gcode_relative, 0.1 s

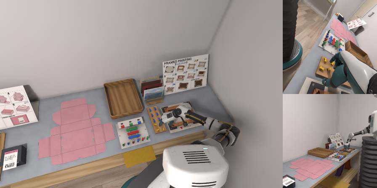R 307 -404 71, 0 0 -100, 54 84 0, 40, tips 15 10 125, 15 86 125, 6 44 74, -10 40 66, -22 39 60. Base. Camera 40 169 1292, 40 -42 -82, -66 -75 6

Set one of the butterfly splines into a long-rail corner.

G91 G1 X-1.2 Y4.3 Z-3.5 A0.2 B0.0 C-0.3 S25.1
M100 (thumb) 0.0 3.0 -0.1
M100 (index) 0.0 -2.4 0.0
